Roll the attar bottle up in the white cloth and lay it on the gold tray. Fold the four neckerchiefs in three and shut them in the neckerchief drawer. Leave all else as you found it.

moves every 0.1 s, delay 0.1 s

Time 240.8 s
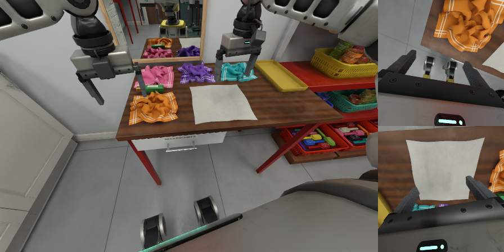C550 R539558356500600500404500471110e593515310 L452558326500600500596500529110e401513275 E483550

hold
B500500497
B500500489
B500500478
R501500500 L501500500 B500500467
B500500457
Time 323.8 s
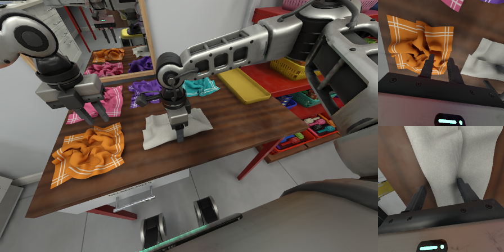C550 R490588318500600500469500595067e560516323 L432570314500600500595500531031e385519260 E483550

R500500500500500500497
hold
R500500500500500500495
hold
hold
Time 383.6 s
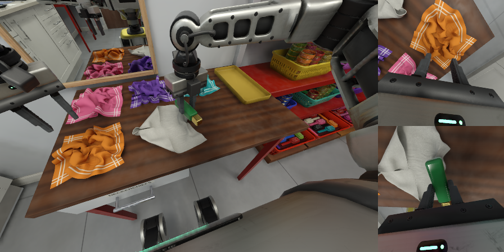C550 R501573330500600500580500561032e573510319 L421560304500600500436500423046e379516248 E483550

R527497505500482500497 L515504509500490500500
R527497505500481500497 L516504510500490500500
R527497505500481500497 L516504510500490500500
R526498505500481500497 L516504510500489500500e509496514
R525499504500482499497 L517504510501489500500
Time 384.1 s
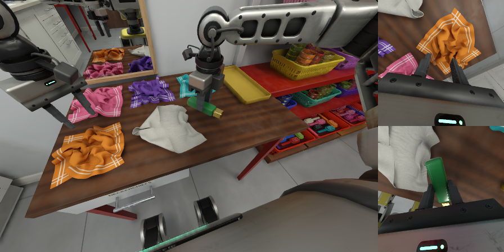C550 R515571333499600500554500584032e587513314 L430562309500600500452500412046e384515256 E483550

R523499504500483499497 L518504510501490500500
R522500504500484500497 L519504511500490500500
R523501503500484500497e517502489 L520505512500489500500
R525503503500483500497e517502488 L522505512500489500500
R525503504500482500497 L524505513500489500500
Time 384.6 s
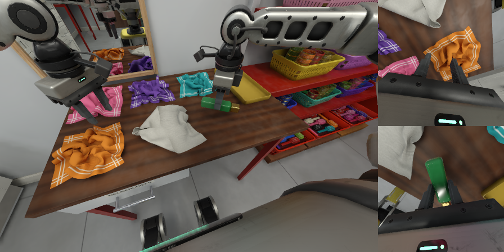C550 R527571334500600500529500596032e594514310 L439564315500600500469500405046e389515263 E483550

R526506504500481500497 L525506514500489500500
R525507503500481499497 L526507514500489500500
R525507503500481499497 L526507514500489500500
R524508503500482500497 L527506514501489500500e522499518
R522509503500484500497 L527506514501489500500e522498516
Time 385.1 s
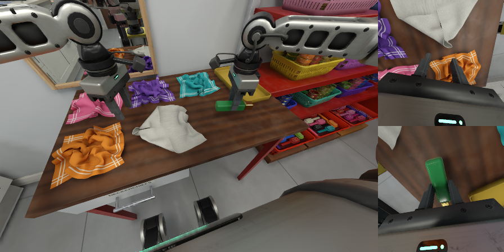C550 R540575336500600500495500600032e604518303 L452567322500600499489499401046e399515274 E483550

R519509503500486500497 L526505513500489500500e522500515
R516509503500488500497 L524505513500489499500e522500514
R513509502500491500497 L523505512500490499500e522500513
R509510501500495499497 L522504511501490500500e520502511
R505510501500498500497 L520503510501490500500e519502510
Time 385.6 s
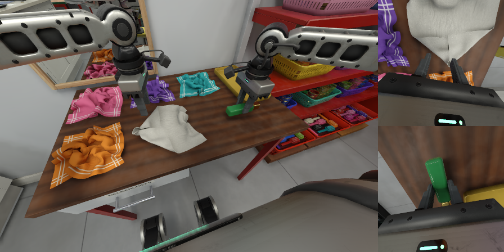C550 R550579338500600500471500596032e609521297 L466570329500600499509499400046e411515282 E483550

R502511501500499500497 L519502509500490500500
R502512500500500500497 L518503508500490500500
R501512500500500500497 L516503508500491500500
R501511500500500500497 L513502507500492500500
R500507501500500500497 L510501504500495500500
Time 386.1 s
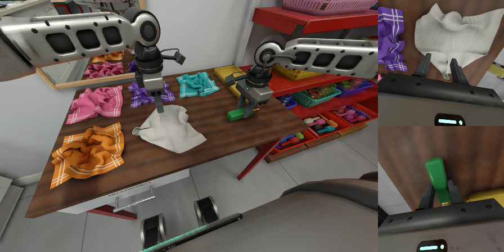C550 R551586338500600500469500595032e610523296 L476572334500600500527500404046e421516287 E483550

R500503500500500500497 L505500502
R500500500500500500497
hold
R500500500
R500500500500500500518
hold
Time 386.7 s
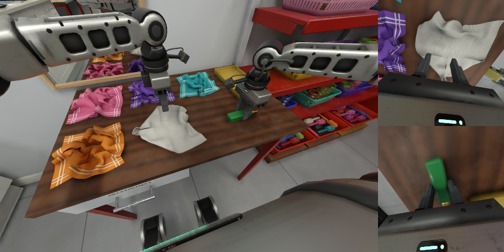C550 R552588338500600500469500595032e610524297 L478572335500600500531500405046e424516288 E483550

hold
hold
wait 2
R500488500 L511506510500500500503
R500475500 L522513519500500500504
R500472500 L527518522
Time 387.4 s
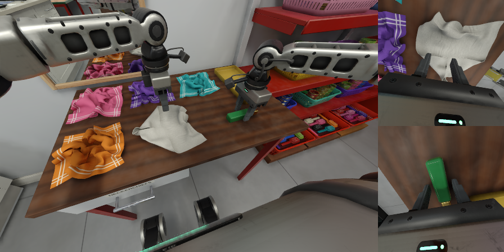C550 R552586338500600500469500595050e610523297 L480573337500600500531500405048e426517288 E483550

R499476498 L524519521
R494486491 L519520517
R488495483 L513521511
R482499476 L507520507
R478500473e495494505 L504518504
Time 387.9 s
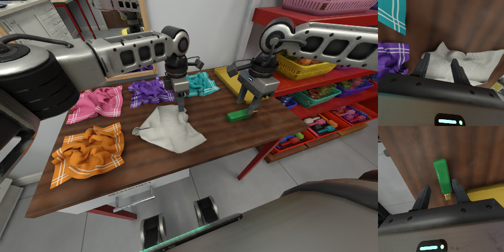C550 R548576333500600500469500595050e610521296 L491584346500600499531499405050e445526292 E483550

R480500476 L502514502
R483500482 L500510501
R486500486 L500508500
R489500489 L500506500
R493500494 L500503500e500498500
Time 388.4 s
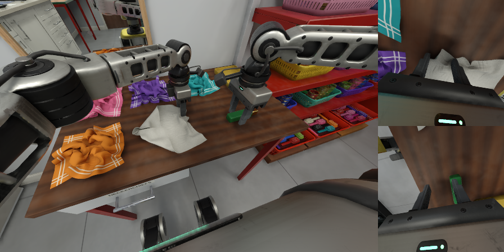C550 R539576323500600500469500595050e607519299 L492590347500600500531500405050e447529292 E483550

L500503500
hold
hold
hold
L500503500500500500493
hold
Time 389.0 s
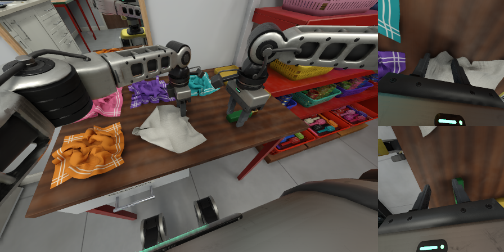C550 R538576322500600500469500595050e606519300 L492590347500600500531500405047e447528292 E483550

hold
hold
L500502500501499500495
hold
L500503500500500500500
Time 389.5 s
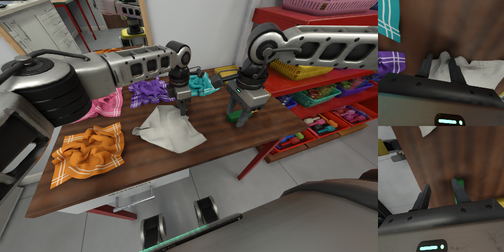C550 R538576322500600500469500595050e606519300 L492590347500600500532500405038e446528292 E483550

hold
L500502500500500500494
hold
hold
hold
L499503501500500501494
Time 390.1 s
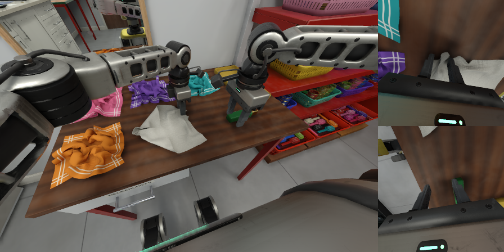C550 R538576322500600500469500595050e606519300 L492590347500600500531500405032e446528292 E483550

hold
hold
hold
L499503500500500500495
hold
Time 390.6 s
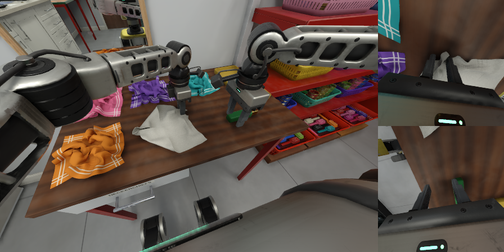C550 R538576322500600500469500595050e607519300 L492590347500600500531500405026e447528292 E483550

hold
hold
L499503500500500500493
hold
hold
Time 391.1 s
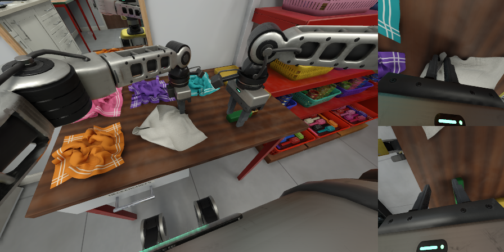C550 R538576322500600500469500595050e606519300 L492590347501600500531500405015e446528292 E483550

hold
L499503500500500501495
hold
hold
hold
L500503500500499500496
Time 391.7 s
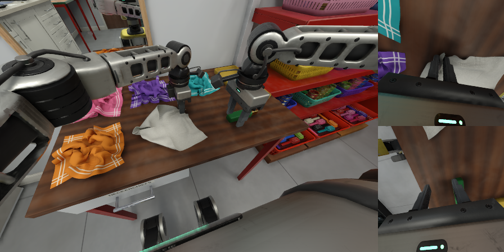C550 R538576322500600500469500595050e606519300 L492590347500600500531500405011e446528292 E483550

hold
hold
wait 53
R493501499 L498499501
R486503497 L497494502
R481503496 L496490504
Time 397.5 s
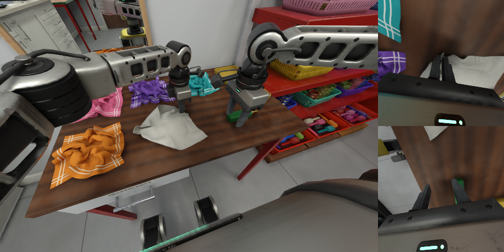C550 R536576321500600500468500595050e604518302 L492590347500600500532500405006e446527292 E483550

R479503496 L496487505
R477504496 L495487505
R477505496 L494489506
R478505496 L493492507
R478505496 L493495507
